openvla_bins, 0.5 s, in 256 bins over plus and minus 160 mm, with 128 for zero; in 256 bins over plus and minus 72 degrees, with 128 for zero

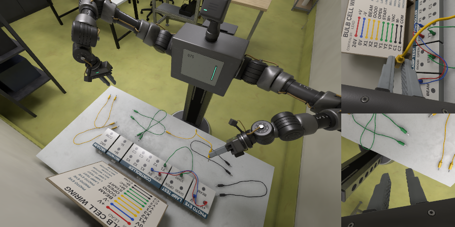R -322 -166 821, 24 46 85, -97 20 17, 26. L 174 169 633, -84 47 28, 35 6 94, 13. Base. Camera 946, 3 -53 -84

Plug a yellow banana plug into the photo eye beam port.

128 128 128 128 128 128 60 135 200 167 189 81 94 0 128 128 128
